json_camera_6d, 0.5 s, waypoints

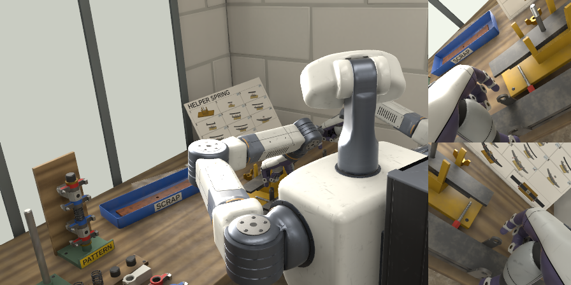R 410 20 1667, 9 92 38, -75 -19 63, 51, tips 15 2 125, 15 92 125, 6 43 74, -10 40 66, -21 39 60. L 195 134 1444, 9 92 37, 75 18 -63, 52, tips 15 -1 124, 15 -92 125, 6 -43 74, -10 -40 66, -21 -39 60. Base. Camera 1598, -9 -92 -38
{"right": {"position": [0.410, 0.020, 1.667], "rotation": [-0.654, 0.342, -0.675, -0.752, -0.193, 0.631], "gripper": 0.051, "thumb": [0.015, 0.002, 0.125], "index": [0.015, 0.092, 0.125], "middle": [0.006, 0.043, 0.074], "ring": [-0.010, 0.040, 0.066], "little": [-0.021, 0.039, 0.060]}, "left": {"position": [0.195, 0.134, 1.444], "rotation": [0.651, -0.338, 0.679, 0.753, 0.184, -0.631], "gripper": 0.052, "thumb": [0.015, -0.001, 0.124], "index": [0.015, -0.092, 0.125], "middle": [0.006, -0.043, 0.074], "ring": [-0.010, -0.040, 0.066], "little": [-0.021, -0.039, 0.060]}, "base": [0.000, 0.000, 0.000]}

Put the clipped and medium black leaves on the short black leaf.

{"right": {"position": [0.412, 0.034, 1.673], "rotation": [-0.654, 0.343, -0.674, -0.752, -0.193, 0.631], "gripper": 0.051, "thumb": [0.015, 0.001, 0.125], "index": [0.015, 0.092, 0.126], "middle": [0.006, 0.043, 0.074], "ring": [-0.010, 0.040, 0.066], "little": [-0.021, 0.039, 0.060]}, "left": {"position": [0.197, 0.149, 1.449], "rotation": [0.651, -0.339, 0.679, 0.754, 0.185, -0.631], "gripper": 0.052, "thumb": [0.015, -0.001, 0.124], "index": [0.015, -0.093, 0.125], "middle": [0.006, -0.043, 0.074], "ring": [-0.010, -0.040, 0.066], "little": [-0.021, -0.039, 0.060]}, "base": [0.000, 0.000, 0.000]}
